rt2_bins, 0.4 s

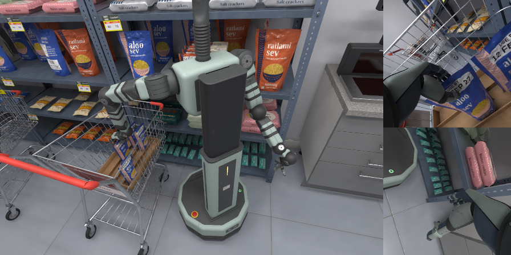R -213 -354 564, -19 -13 -97, 94 -30 -15, 81, tips 13 -10 103, 18 89 104, 3 90 105, -11 90 102. L 435 470 664, 24 6 -97, -69 -69 -21, 38, tips 12 -14 105, 17 -65 105, 3 -64 106, -11 -65 103. Base. Camera -704 392 1631, 69 -28 -67, -44 -90 -8

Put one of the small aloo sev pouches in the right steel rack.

0 128 128 128 128 128 128 0 128 128 128 128 128 128 128 128 128 128 128 128 128 127 102 127 128 128 136 128 128 128 128 128 128 128 128 128 128 128 128 128 128 128
